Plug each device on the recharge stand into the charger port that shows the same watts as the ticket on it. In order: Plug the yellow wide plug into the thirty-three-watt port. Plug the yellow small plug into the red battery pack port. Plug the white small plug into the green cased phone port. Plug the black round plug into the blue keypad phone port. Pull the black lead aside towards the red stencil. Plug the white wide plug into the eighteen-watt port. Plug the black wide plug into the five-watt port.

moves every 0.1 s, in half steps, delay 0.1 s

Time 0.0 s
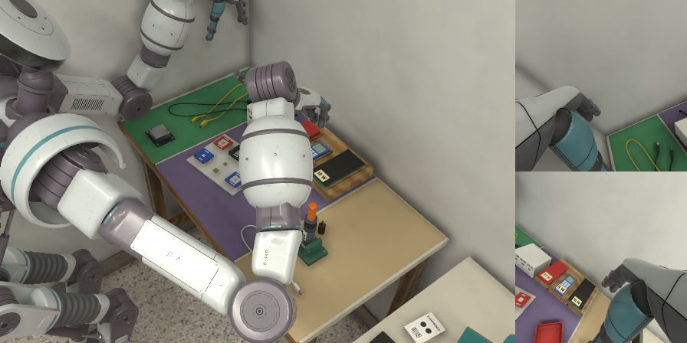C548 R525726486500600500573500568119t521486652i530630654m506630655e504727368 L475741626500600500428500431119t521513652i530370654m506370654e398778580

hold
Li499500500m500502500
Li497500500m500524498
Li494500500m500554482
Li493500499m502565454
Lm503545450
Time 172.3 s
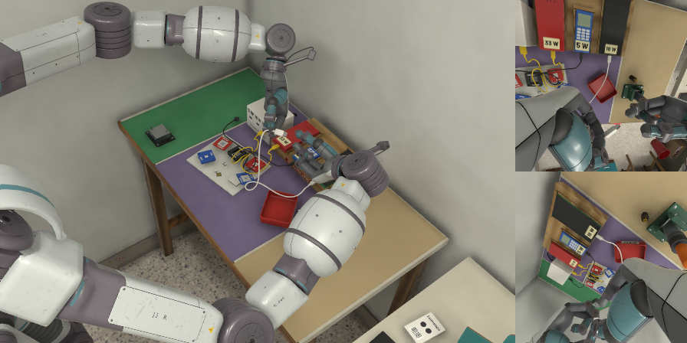C548 R527744498437492577493600505012t521535653i523581655m509555593e490746366 L508745509479513403495401488000t524451634i528434636m509445578e406691543

R480496530494496489500 L495502534490494502500t501492496i501508495
Lt501493496i501507496
R500500500499500499500
L500498497
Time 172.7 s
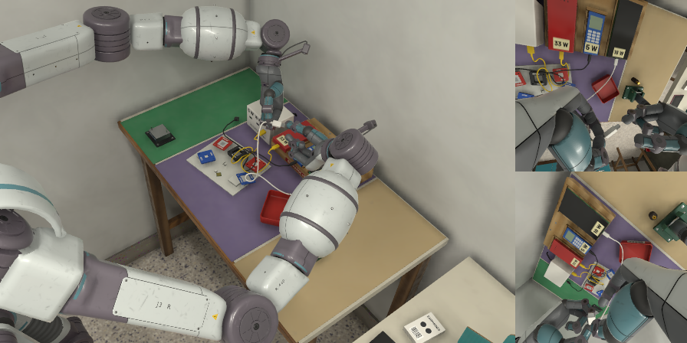C548 R523744504435500576500600501012t521535653i523581655m509555593e492743371 L507745515482507402496400494000t524452634i528435636m509445578e404694543

hold
hold
hold
hold
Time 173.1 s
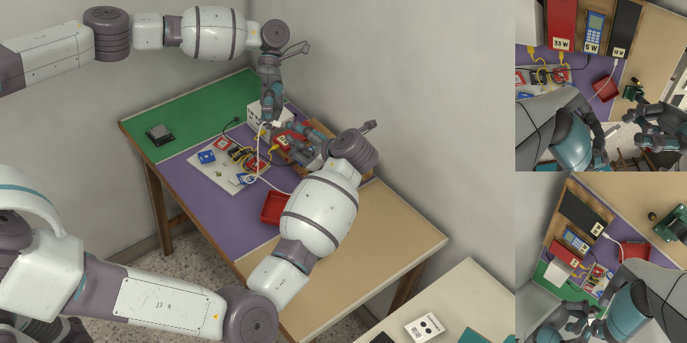C548 R523744504435500576500600500012t521535653i523581655m509555593e493743371 L506745515482507402496400494000t524452634i528435636m509445578e404694543

hold
hold
hold
hold
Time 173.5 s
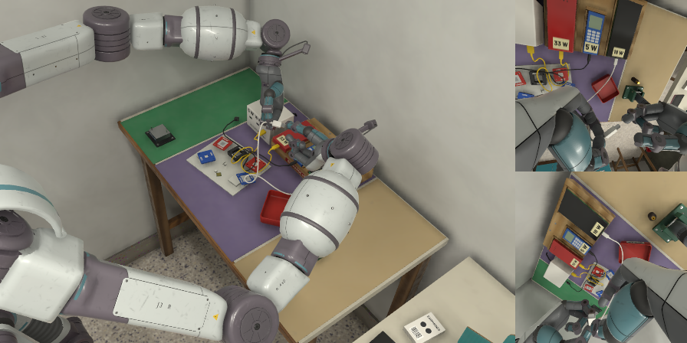C548 R523744504435500576500600500012t521535653i523581655m509555593e493743371 L507745515482507402496400494000t524452634i528435636m509445578e404694543

hold
hold
hold
hold
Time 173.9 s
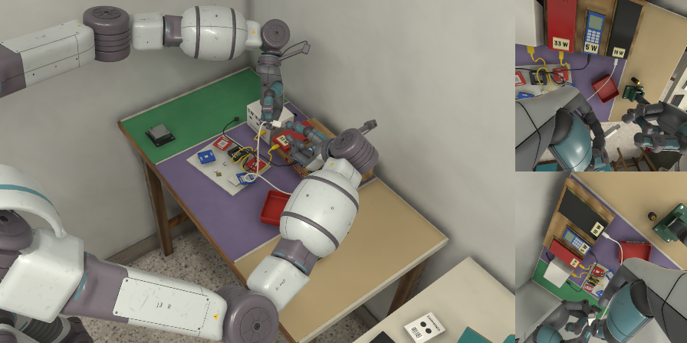C548 R523744504435500576500600500012t521535653i523581655m509555593e493743371 L506745515482507402496400494000t524452634i528435636m509445578e404694543

R496504502507502501500t500502500i500498500
R493506504516504504500t500501500i500499500
R490512507524506504500t501507499i501494499m500500498e463546493
R489512509531508505500t500501500i500498500m499500500
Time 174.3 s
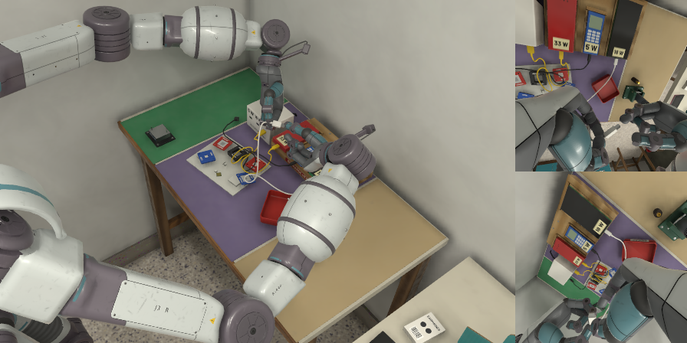C548 R522745504436494577499600507010t521536653i523580655m509554593e491746370 L506745515482507402496400494000t524452634i528435636m509445578e404694543

R486514509533510506500t500503499i500497499
R486512509533510506500t500509498i501491498m500500497
R486508512526508505500t500499500i500501500m500500501
R485504516518506504500t500503499i500497499m500500499
